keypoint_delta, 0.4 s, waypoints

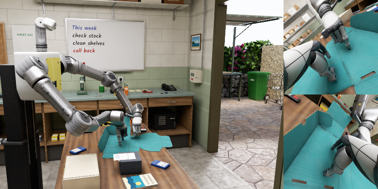R -142 601 1542, 5 100 0, 16 -1 99, 57, tips 10 1 134, 16 101 136, 7 47 80, -11 44 71. L -47 598 1620, 0 97 -26, -1 26 97, 24, tips 15 -23 122, 17 -78 124, 7 -47 80, -11 -43 71. Base. Camera 619, 0 17 98, 100 0 0

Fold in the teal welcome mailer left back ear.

R501519497500500514496501485t504524501i501485501m500500500r500500500 L498462517500499494500501503t500500500i500501500m500500500r500500500 B500500500
